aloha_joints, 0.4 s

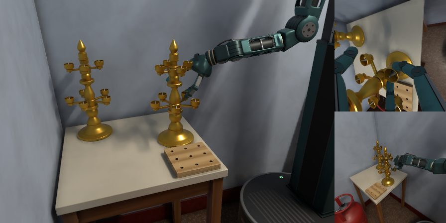R joints 8 2 81 -61 -24 -105, 546 -123 899, 51 -18 -84, -67 53 -52, 72, tips 0 -80 152, 12 7 153, -35 20 153. Torso joints 828. Base. Camera 893 815 1252, -25 -88 -41, -96 29 -3
[0.144, 0.042, 1.407, -1.057, -0.426, -1.840, 0.49, 0.000, -0.080, 0.152, 0.012, 0.007, 0.153, -0.035, 0.020, 0.153, 0.828, 0.000, 0.000, 0.000]

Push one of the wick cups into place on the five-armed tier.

[0.143, 0.041, 1.408, -1.056, -0.426, -1.840, 0.46, 0.000, -0.080, 0.152, 0.009, 0.006, 0.152, -0.032, 0.019, 0.153, 0.828, 0.000, 0.000, 0.000]
